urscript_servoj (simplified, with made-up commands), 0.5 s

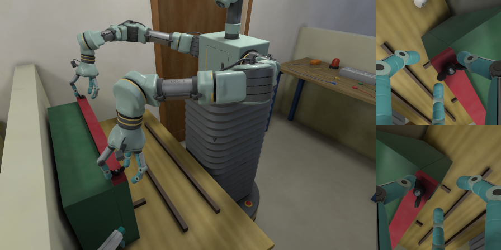R joints 104 43 -101 81 119 -93 -115, 628 -297 319, 26 0 -97, -97 -1 -26, 64, tips 0 -43 147, 34 19 147, -33 19 146. L joints 109 39 -110 76 122 -87 -119, 646 291 318, 26 0 -97, 97 -1 26, 62, tips 0 39 146, 34 -19 147, -34 -20 147. Torso joints 334. Base. Camera 729 763 764, -44 -71 -55, -85 53 0
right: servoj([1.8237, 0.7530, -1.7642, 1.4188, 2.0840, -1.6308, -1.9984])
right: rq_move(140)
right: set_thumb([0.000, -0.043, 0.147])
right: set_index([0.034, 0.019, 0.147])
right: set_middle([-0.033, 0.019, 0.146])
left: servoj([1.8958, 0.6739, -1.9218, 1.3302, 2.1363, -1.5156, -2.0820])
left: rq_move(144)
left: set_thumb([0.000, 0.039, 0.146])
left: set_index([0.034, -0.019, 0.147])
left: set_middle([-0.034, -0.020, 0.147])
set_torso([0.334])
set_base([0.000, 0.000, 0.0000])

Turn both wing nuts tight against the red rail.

right: servoj([1.8403, 0.7993, -1.7737, 1.4994, 2.0739, -1.6365, -1.9429])
right: rq_move(162)
right: set_thumb([0.000, -0.024, 0.143])
right: set_index([0.034, 0.020, 0.146])
right: set_middle([-0.034, 0.019, 0.146])
left: servoj([1.9023, 0.6794, -1.9236, 1.3460, 2.1338, -1.5157, -2.0719])
left: rq_move(143)
set_base([0.000, 0.000, -0.0003])
